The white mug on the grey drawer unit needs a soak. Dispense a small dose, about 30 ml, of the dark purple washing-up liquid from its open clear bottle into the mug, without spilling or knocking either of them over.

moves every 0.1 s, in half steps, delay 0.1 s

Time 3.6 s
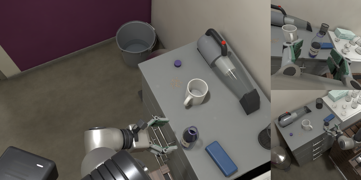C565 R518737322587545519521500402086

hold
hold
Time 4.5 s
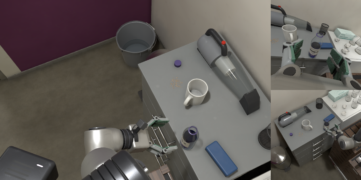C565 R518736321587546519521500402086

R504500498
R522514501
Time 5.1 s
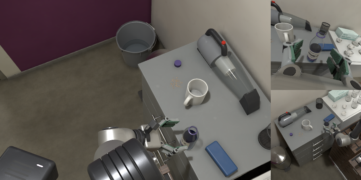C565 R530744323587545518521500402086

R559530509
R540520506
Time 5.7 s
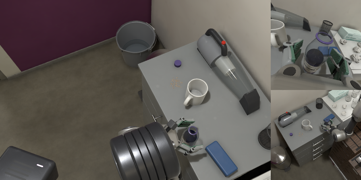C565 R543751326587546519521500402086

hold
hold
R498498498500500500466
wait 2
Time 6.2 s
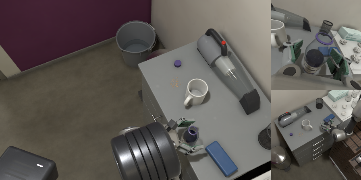C565 R543751326587546519521500402086

hold
hold
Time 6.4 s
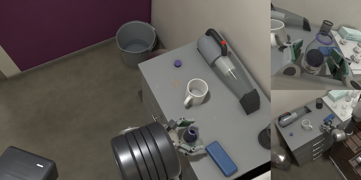C565 R543751326587546519521500402085

hold
hold
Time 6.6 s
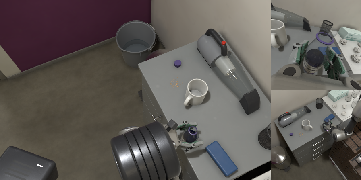C565 R543751326587546519521500402054

hold
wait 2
R500482498
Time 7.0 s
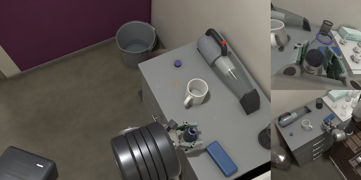C565 R543751326587546519521500402053

R500464496
R498452496
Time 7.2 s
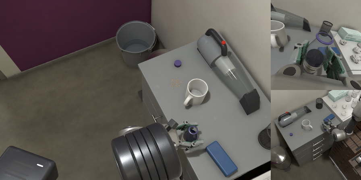C565 R543749326587546519521500402053

R498448496
R498460498
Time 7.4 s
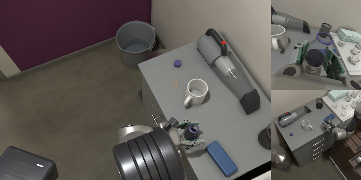C565 R543746326587546519521500402053

R498474498
R500486498
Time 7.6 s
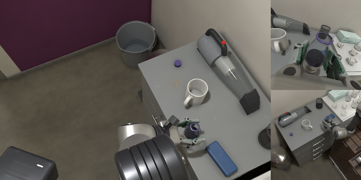C565 R543741326587546519521500402053

hold
hold
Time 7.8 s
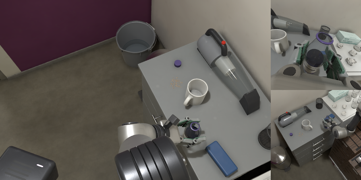C565 R543740326587546519521500402053

hold
R494474504508502504500
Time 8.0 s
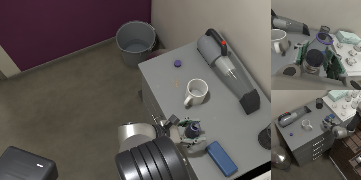C565 R543740326587546519521500402053

R491452511519502509500
R489444523525502515500
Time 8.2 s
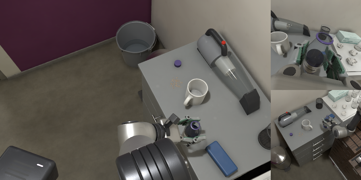C565 R543737327586547520520504402053

R492448536529504518500
R495456556531506518500
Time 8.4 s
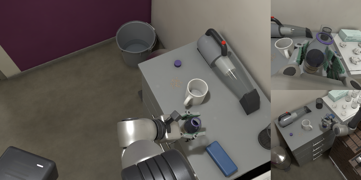C565 R542731330583550524519515403053

R498468572531504518500
R501478588531504518500
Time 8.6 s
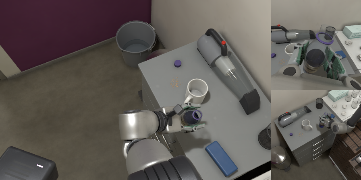C565 R541727337580553528515528405053

R503486596531504518500
R505494600531502518500
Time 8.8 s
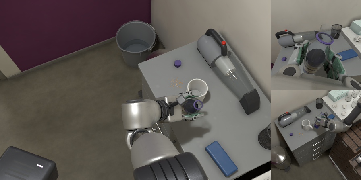C565 R542726347577555533511539409053

R507500602529502516500
R507506602529502516500
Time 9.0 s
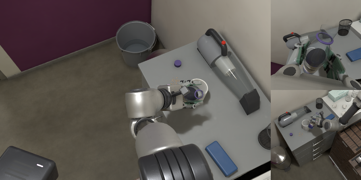C565 R543726358574556538506550414053

R507510600531502518500
R507514596531504518500
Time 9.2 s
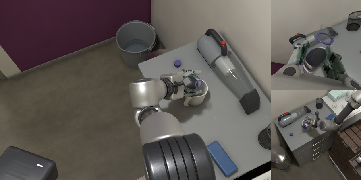C565 R544727367572556541503557418053

R507516588531504518500
R504520574533502518500
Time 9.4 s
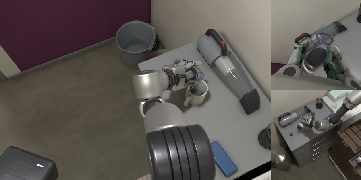C565 R545729381568556547495568427054

R503520558533502518500
R500520538529502516500
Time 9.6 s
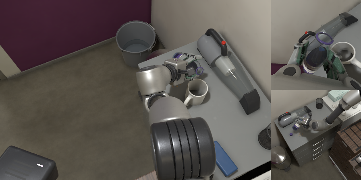C565 R546732388565554553489576435054

R497516520523500515500
R496510508517500511500
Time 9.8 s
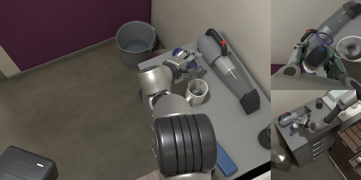C565 R546734392562553558484581443054

R498506502512500507500
hold
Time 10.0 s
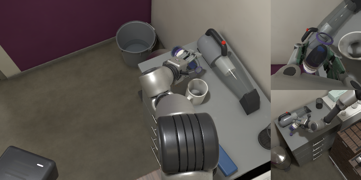C565 R545735393561552560481583448054

R498500498504500502500
R498498496502500502500
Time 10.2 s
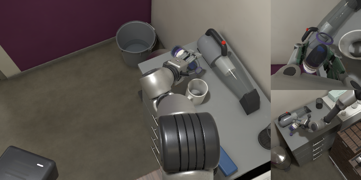C565 R545736393560551561481584449053

hold
hold
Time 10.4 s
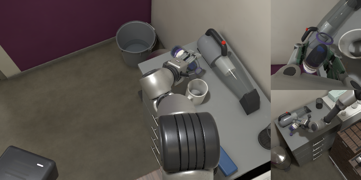C565 R545736393560551562480584450053

hold
R498502500510502505500
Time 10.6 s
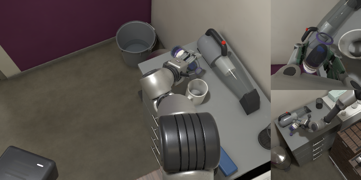C565 R545736393560551562480584450053

R496508502521502513500
R496512502527502517500
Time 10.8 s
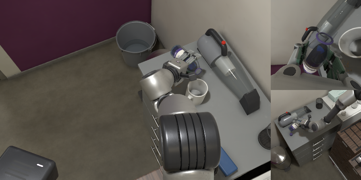C565 R545737393559550563477586454053

R496510502529504518500
R498506500527504517500
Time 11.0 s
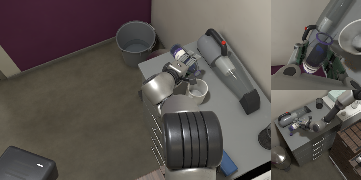C565 R545739394557547568471588464054

R498502500523502513500
R500500498517502509500
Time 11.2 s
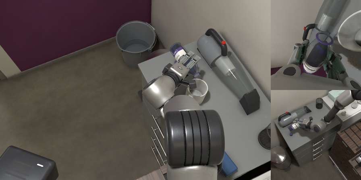C565 R545740394555543571465590473054

R500498498510500507500
R500494498506500504500
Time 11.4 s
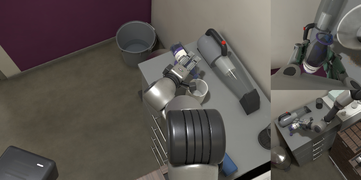C565 R545740394554541573462590478054

hold
hold
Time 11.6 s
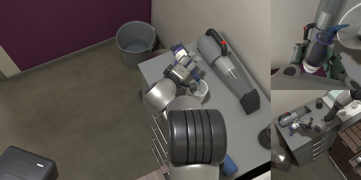C565 R545740394554540574461590479054

hold
hold
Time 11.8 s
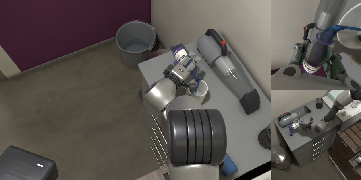C565 R545740394554540574461590479054

hold
hold
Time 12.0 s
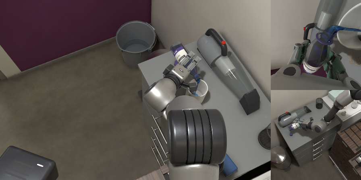C565 R545740394554540574461590479053

hold
hold
